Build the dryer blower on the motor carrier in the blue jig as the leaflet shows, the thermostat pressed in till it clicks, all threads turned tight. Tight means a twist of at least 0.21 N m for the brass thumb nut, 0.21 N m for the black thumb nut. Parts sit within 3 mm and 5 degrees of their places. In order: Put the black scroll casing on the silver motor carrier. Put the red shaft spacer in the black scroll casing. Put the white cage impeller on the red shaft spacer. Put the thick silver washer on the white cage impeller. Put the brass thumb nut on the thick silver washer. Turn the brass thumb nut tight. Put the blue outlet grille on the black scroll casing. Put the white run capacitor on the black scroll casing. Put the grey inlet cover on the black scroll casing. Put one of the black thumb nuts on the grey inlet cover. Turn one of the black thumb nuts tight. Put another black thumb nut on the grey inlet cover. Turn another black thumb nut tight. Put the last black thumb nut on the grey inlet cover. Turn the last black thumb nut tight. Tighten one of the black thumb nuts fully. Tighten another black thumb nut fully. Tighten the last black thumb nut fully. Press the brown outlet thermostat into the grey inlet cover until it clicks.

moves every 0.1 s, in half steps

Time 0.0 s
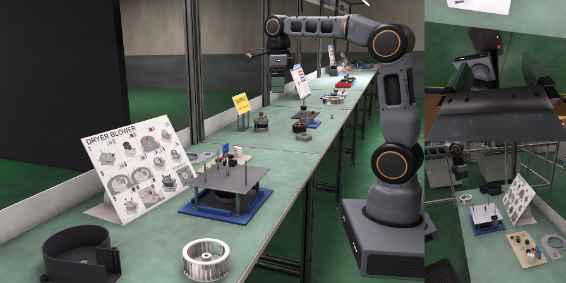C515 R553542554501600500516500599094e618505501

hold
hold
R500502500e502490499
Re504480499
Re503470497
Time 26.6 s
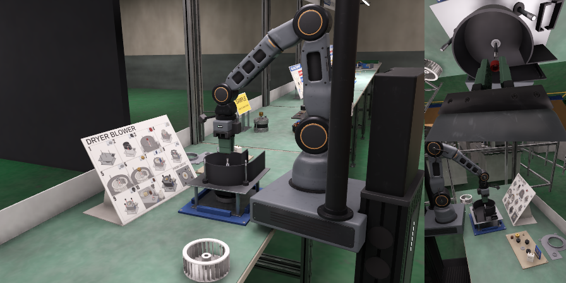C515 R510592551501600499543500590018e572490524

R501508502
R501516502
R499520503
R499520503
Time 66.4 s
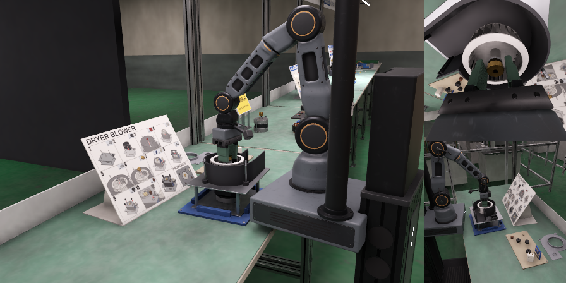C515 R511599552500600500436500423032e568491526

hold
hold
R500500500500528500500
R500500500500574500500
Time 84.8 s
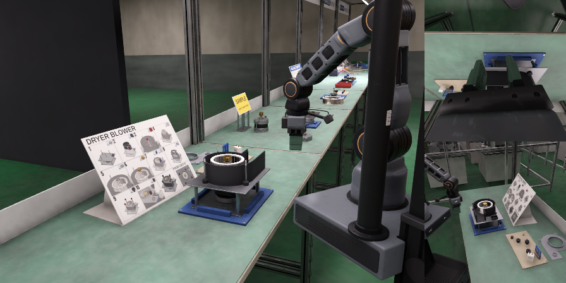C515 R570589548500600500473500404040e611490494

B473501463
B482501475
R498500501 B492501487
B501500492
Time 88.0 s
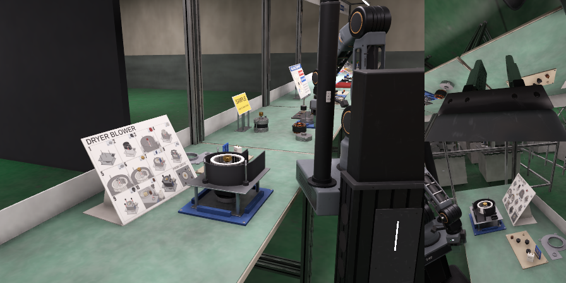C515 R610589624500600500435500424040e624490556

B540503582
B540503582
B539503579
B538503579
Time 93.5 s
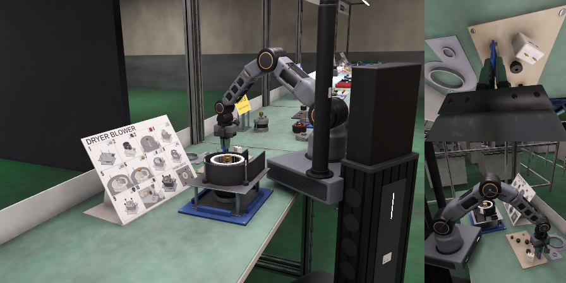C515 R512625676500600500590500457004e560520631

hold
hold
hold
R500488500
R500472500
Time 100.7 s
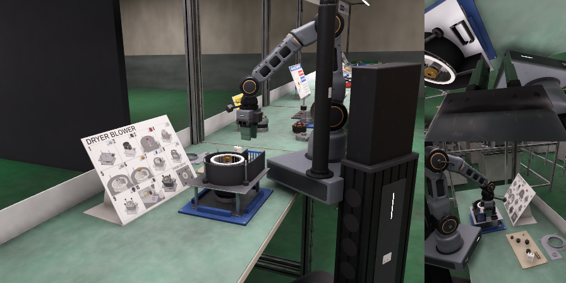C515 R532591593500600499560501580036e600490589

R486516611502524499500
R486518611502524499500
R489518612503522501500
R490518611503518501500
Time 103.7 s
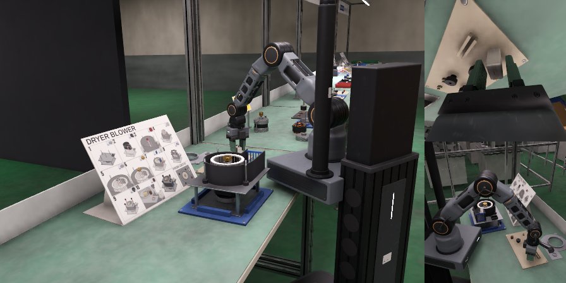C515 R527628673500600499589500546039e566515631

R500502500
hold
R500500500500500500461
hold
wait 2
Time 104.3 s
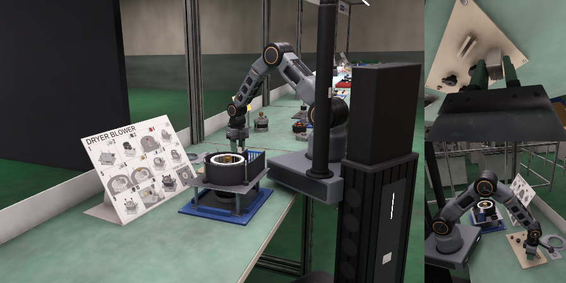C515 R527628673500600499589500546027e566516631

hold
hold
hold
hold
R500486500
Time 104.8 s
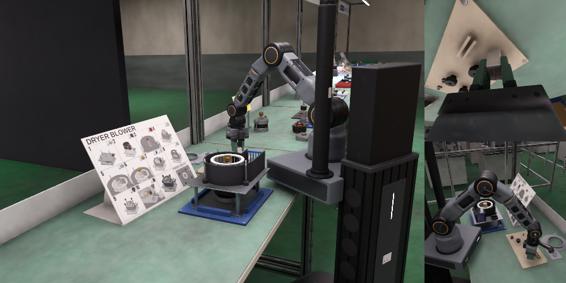C515 R527628673500600499589500546023e566516631

R499470498
R499446487500498500500
R498430473500494500500
R494430447500488500500
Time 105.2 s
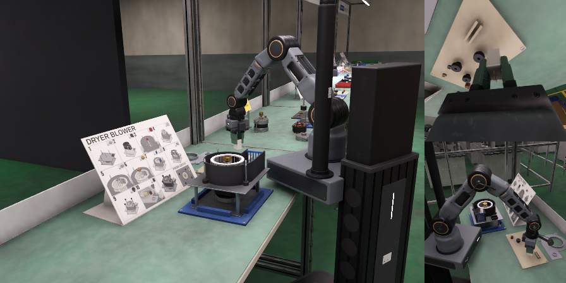C515 R526616669500600500587500549023e570509626

R489442423500484500500
R487460406500482500500
R485470398500480500500
R487474396497478499500
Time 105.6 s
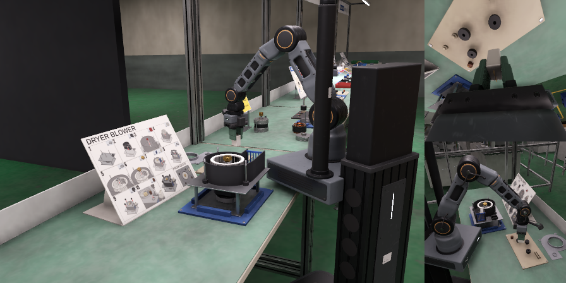C515 R523607649500600501579500561023e574501613

R487476396497478499500
R485476396498480501500
R485476396500480500500
R485476396499480498500
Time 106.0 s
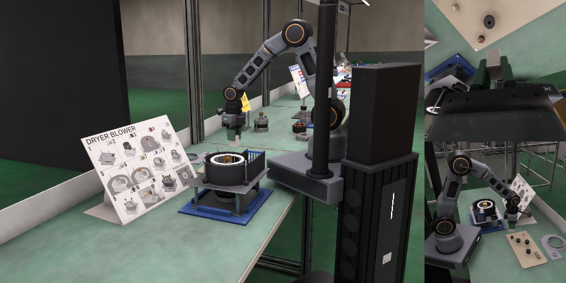C515 R520602627500600501569499573023e578496602

R486476394497480499500
R487474396498478501500
R485474396498478501500
R485476396498480501500
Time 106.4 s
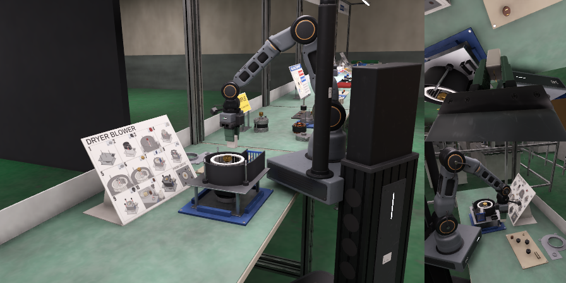C515 R517596604500600500556499583023e582494594

R485476396497480499500
R485480396497480499500
R486490405498480501500
R490514437498486501500
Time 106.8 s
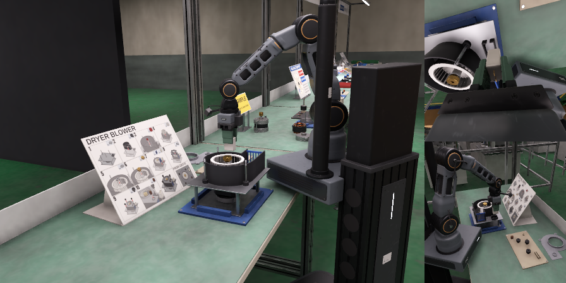C515 R514593584500600500544500590023e583493588

R495532470
R496528491
R499514498500500500500
R500504500
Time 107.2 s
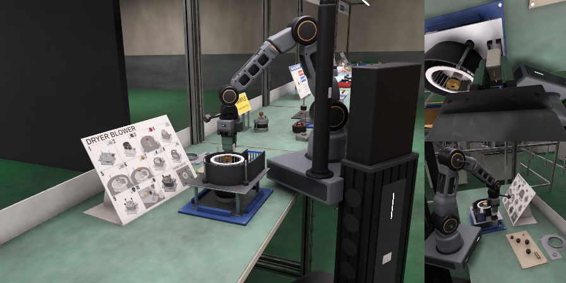C515 R514598582500600500543500590023e580494587

hold
hold
hold
hold
R500508500
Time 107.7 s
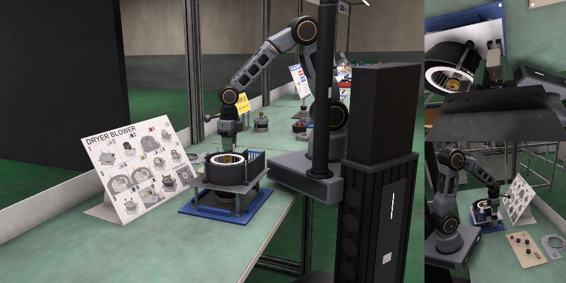C515 R513598582500600500543500590023e579494587

R503516501
R503520501
R501518502
R500518500
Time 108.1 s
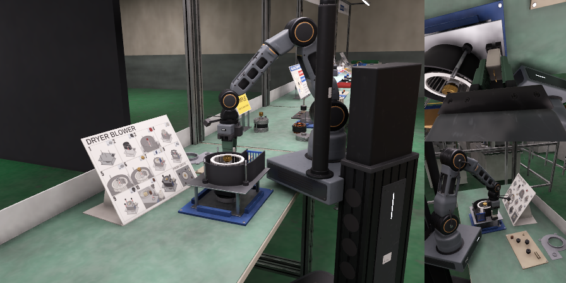C515 R514602582500600500543500590023e577495587

R500518500
R500518500
R500516500
R500512500
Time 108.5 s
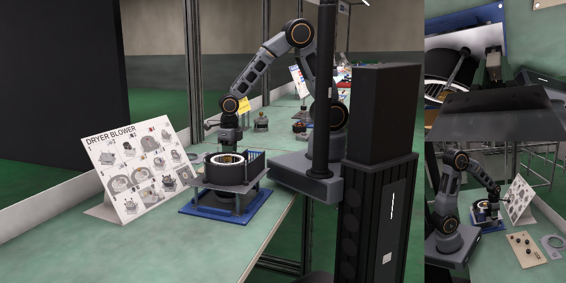C515 R514606582501600500543500590023e575496587

R500508500
hold
hold
R500502500500500500510
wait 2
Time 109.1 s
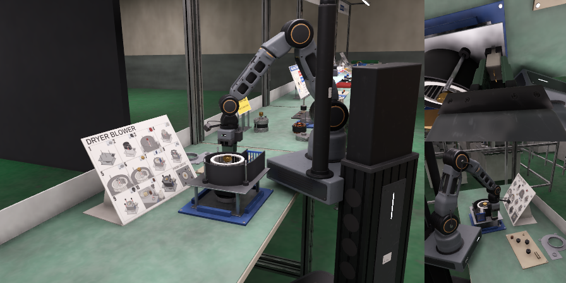C515 R514607582500600500543500590027e574497586

hold
hold
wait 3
R501488502
R501472502
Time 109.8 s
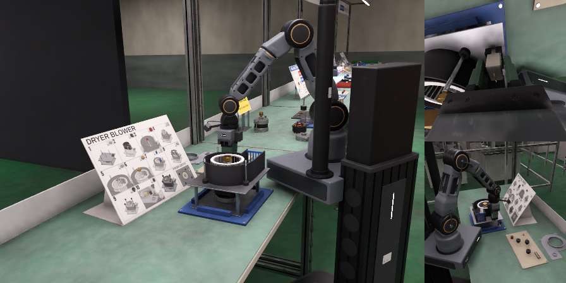C515 R514606582500600500543500590033e574496587

R501448502
R497434510500502500493
R485452543500514500500
R472482576500524500500
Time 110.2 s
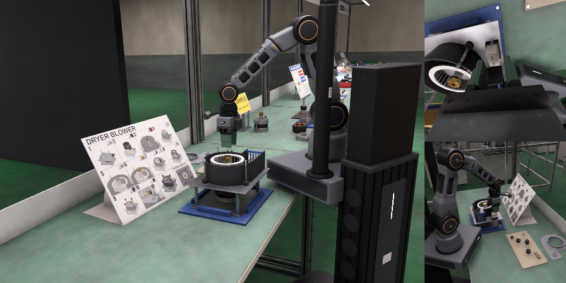C515 R513595586500600500547500588033e581494588

R465508591499530498500
R464518594502530499500
R465524596502532499500
R465526596502532499500
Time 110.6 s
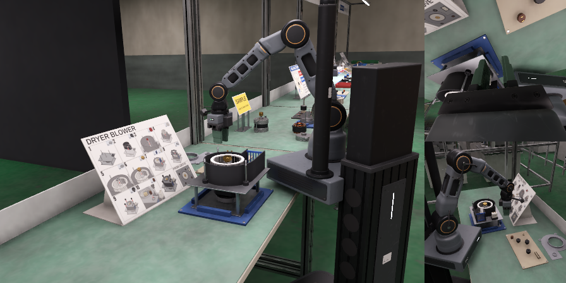C515 R505598606501600499565500576026e573497595

R465526596501532502500
R466524593501530502500
R467524595503530501500
R465524596502532499500
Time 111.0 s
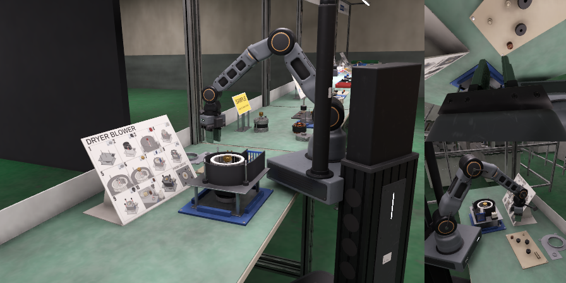C515 R499602623501600499579500561026e563504603

R463524596500532500500
R465526596501532502500
R465526596503530501500
R465524596503530501500
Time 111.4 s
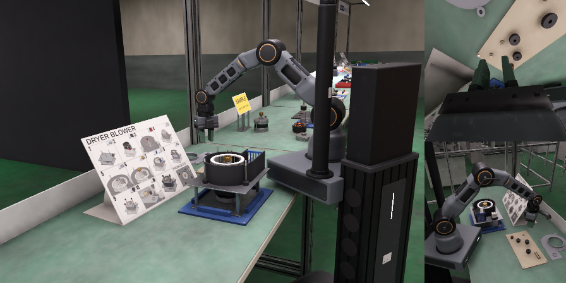C515 R490608647501600499593500538026e555514614

R464524594501532502500
R464526594501532502500
R464532594500530500500
R466538589500528500500
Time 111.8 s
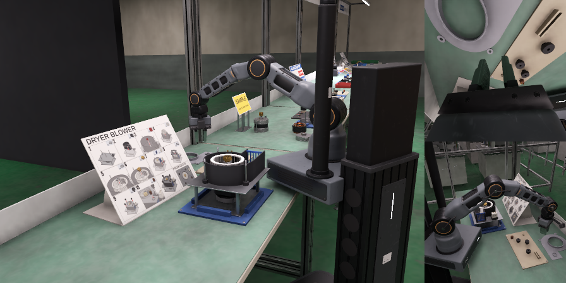C515 R483614667501600499599500516026e548529626

R475552568501524502500
R482566548503516501500
R489564526502508499500
R493550509
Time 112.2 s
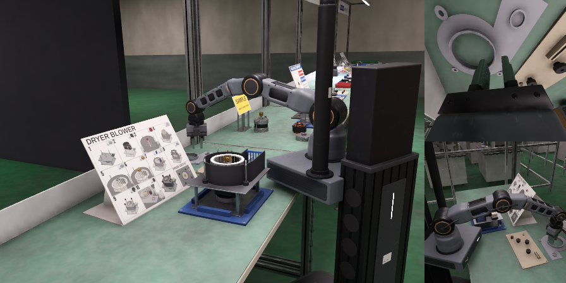C515 R479626678501600499600499503026e544547632

R498528501501502502500
R500514500
R500506500
hold
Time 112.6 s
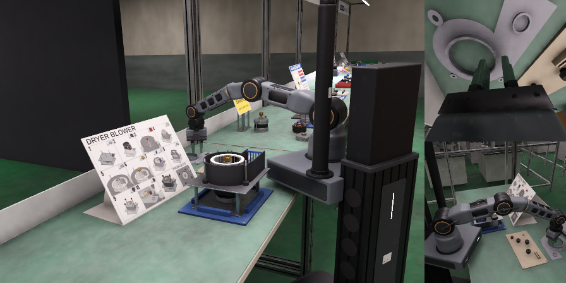C515 R479630678500600500600500502026e543549633

hold
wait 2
R501510502
R501522502
R501530502
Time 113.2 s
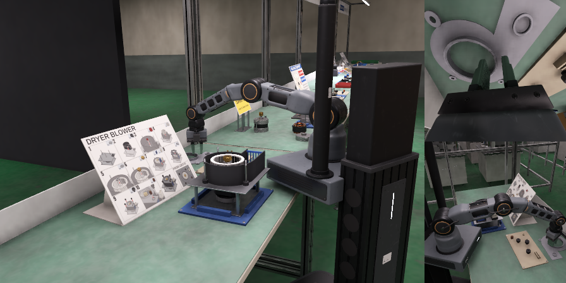C515 R479632679500600500600500502026e543551633

R499530503
R501522502
R500510500
R500504500
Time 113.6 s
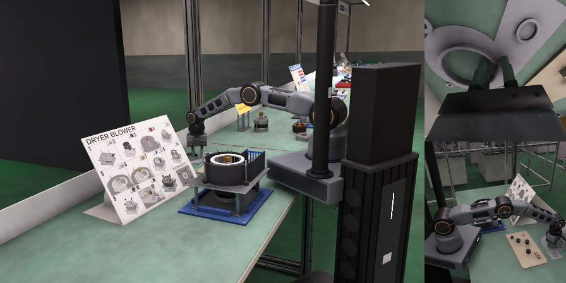C515 R479637679500600500600500502026e543554634

hold
hold
R500498500500500500474
hold
hold
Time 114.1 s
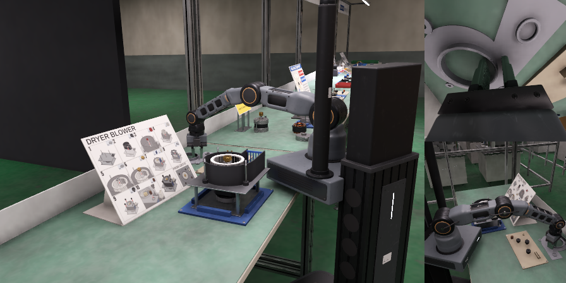C515 R479637679500600500600500502022e543555634

hold
hold
hold
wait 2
R500488500
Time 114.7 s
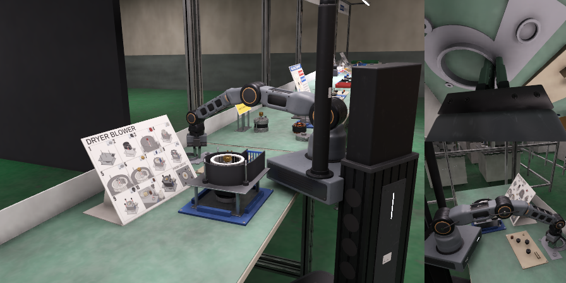C515 R479637679500600500600500502008e543555634

R502470499
R504444494
R507422486
R517412472500502500500
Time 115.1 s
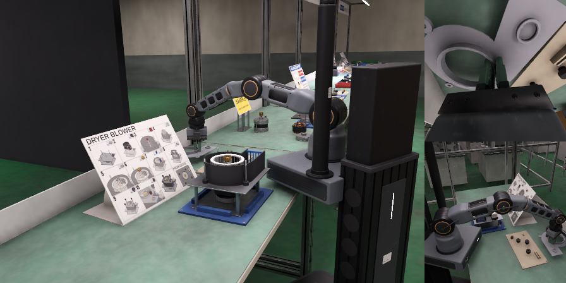C515 R479626678500600500600500502008e544545632

R527414455
R539426435500502500500
R544442422500504500500
R549458416499504498500
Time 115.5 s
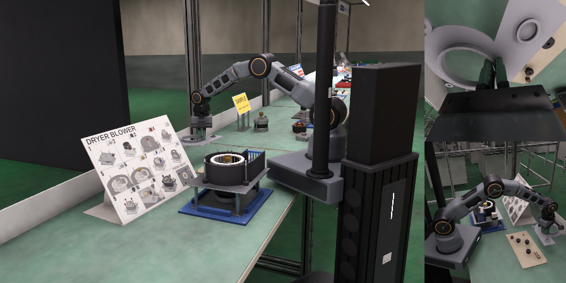C515 R486612667499600500600501500008e552523623

R551466413499504498500
R553470412498506501500
R553470410498506501500
R551472411499504498500
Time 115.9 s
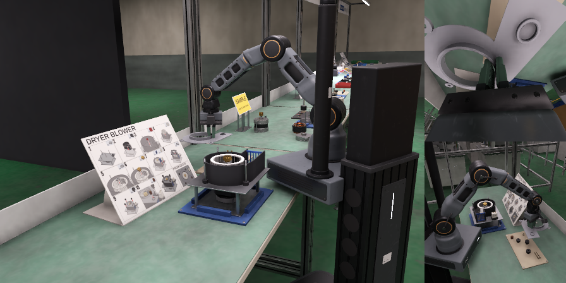C515 R498603646499600500600501496008e562507612

R553472410499504498500
R553470410497504499500
R553470410497504499500
R551470411500504500500
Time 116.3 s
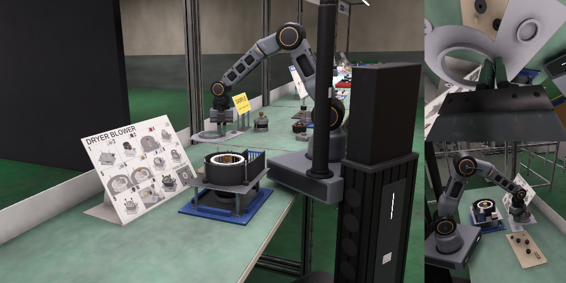C515 R509597627500600500600500493008e574498601

R551470411500504500500
R548470410497504499500
R543470408
R537470404
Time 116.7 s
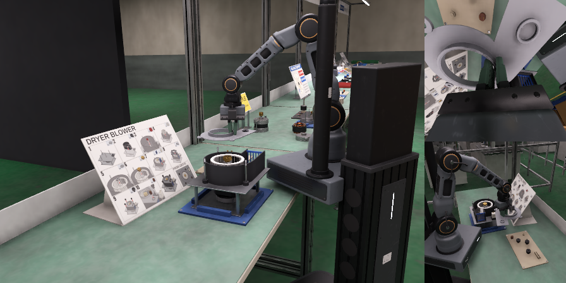C515 R519590607500600500600500491008e588492593

R530470402500498500500
R522468399499494498500
R513468398497492499500
R504470397497490499500
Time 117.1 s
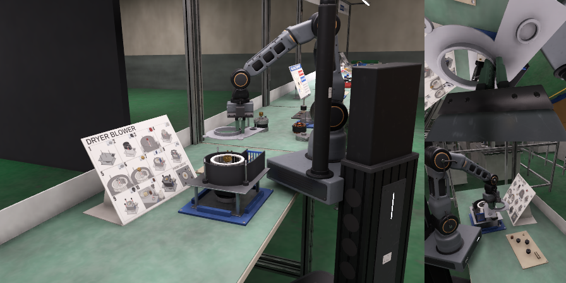C515 R524583586500600501600500494008e598490589

R498470397497488499500
R493470395500488500500
R492476398500488500500
R492502409497488499500
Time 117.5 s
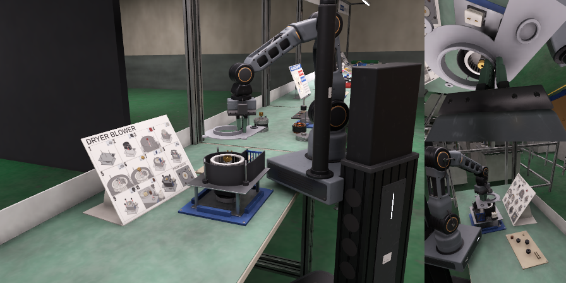C515 R524578564500600501600500503008e597490586

R491530424497490499500
R494546453498494501500
R498546479
R500530494
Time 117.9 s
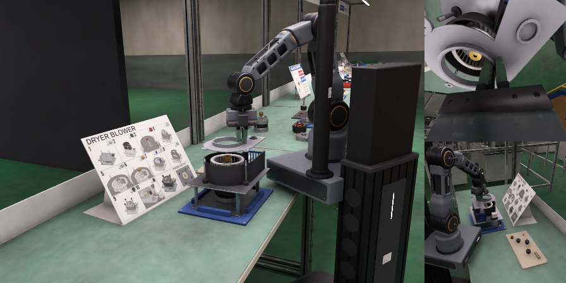C515 R523586553500600500600500508008e590492582

R497514499
hold
R500502500
hold
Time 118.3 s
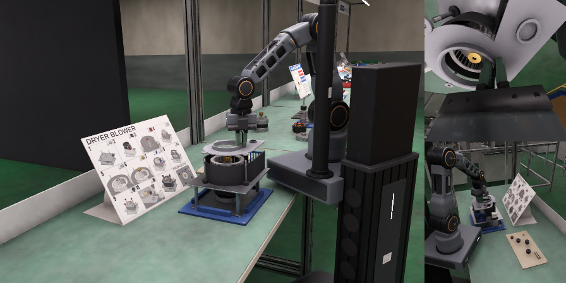C515 R522588553500600500600500508008e589492582

hold
hold
R501506502
R501516502500498500500
R498520501
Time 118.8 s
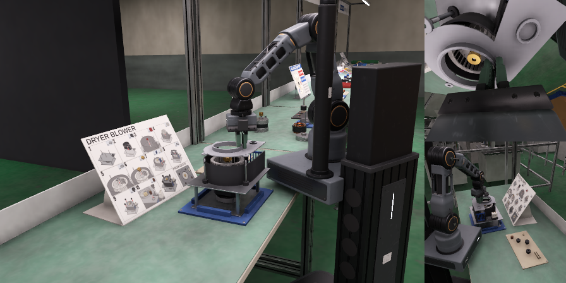C515 R523589553500600500600500509008e588492581

R498518501
R500516500
R500516500
R500516500
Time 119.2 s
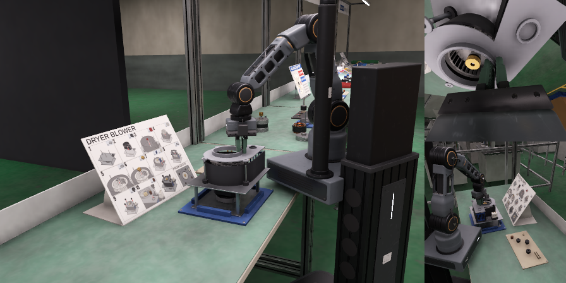C515 R522593553500600500600500509008e586493580

R500516500
R500512500
R502506499
R502502499
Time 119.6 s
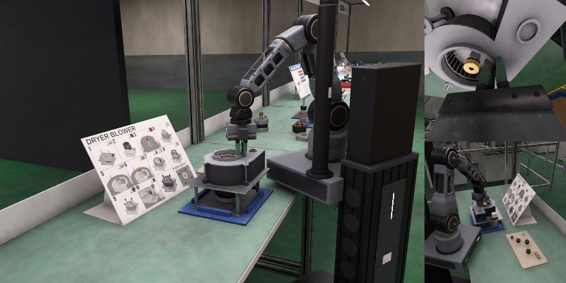C515 R522596553500600500600500509008e584493580

hold
hold
R500500500500500500512
hold
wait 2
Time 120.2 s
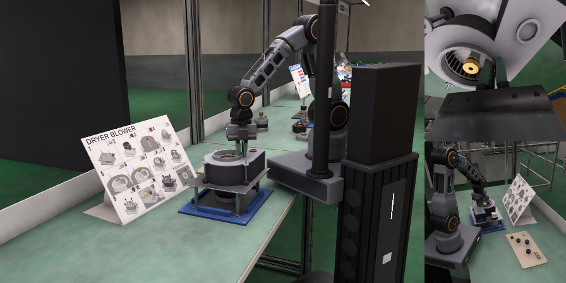C515 R523596553500600500600500509010e584493579

hold
hold
hold
hold
R500488500
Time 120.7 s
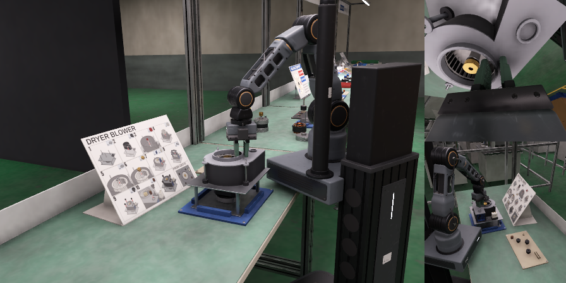C515 R523596553500600500600500509020e584494579

R499470503
R499442509500496500500
R499426520500488500522
R494448550500468500500
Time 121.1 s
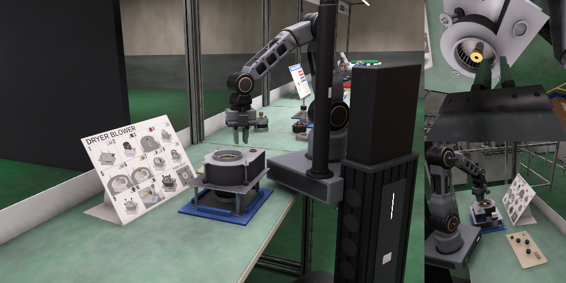C515 R522583556500600500599500516020e590492583

R490486584500448500500
R486518600500440500500
R485534603502438499500
R486542600502436499500
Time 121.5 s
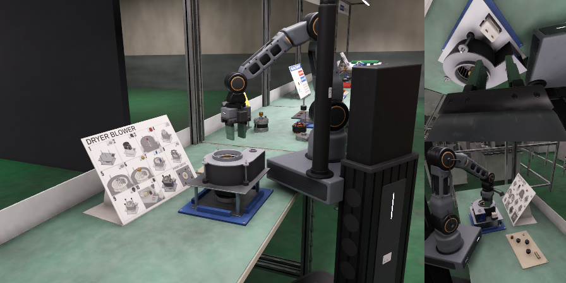C515 R519587577500600499582500557042e591491587

R486544600503436501500
R487542602503436501500
R487542602503436501500
R485544603503436501500
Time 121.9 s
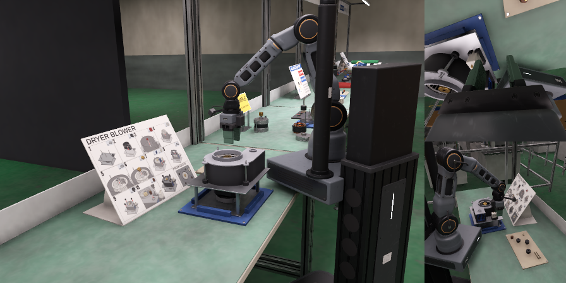C515 R516596599500600499546500589042e584493591

R485544603502438499500
R486544605502436499500
R487544602501436502500
R488546599501438502500
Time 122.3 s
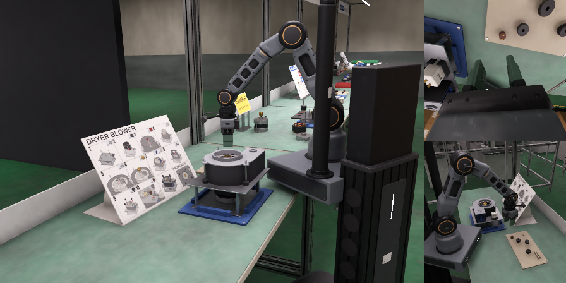C515 R514606621500600499500501600042e574497599

R486550596503440501500
R488564578503452501500
R491574559503464501500
R496568534502480499500
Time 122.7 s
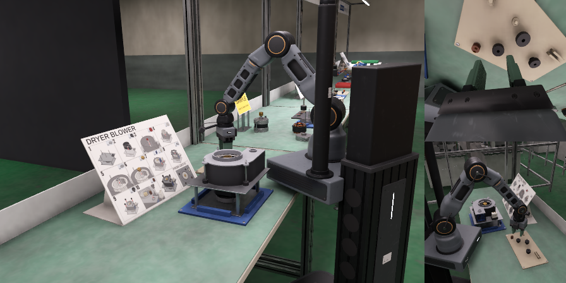C515 R512619636500600499468501595042e564505610

R499556513502492499500
R500538504
R498518501
R500506500
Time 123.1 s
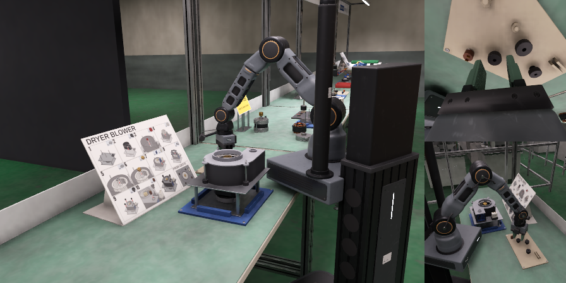C515 R511626637501600500467500594042e559510613

hold
hold
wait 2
R499510498
R499520498
